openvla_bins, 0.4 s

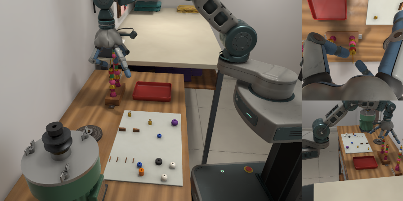R -159 -130 946, 0 86 51, -77 33 -55, 27, tips 0 -23 127, 120 0 141, 0 23 128, -122 0 140. Base. Camera 555, 1 -85 -53

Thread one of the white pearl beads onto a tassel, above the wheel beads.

129 86 102 128 128 128 43 128 128 128 129 128 128 128 128 128 127 128 127 128 128 128
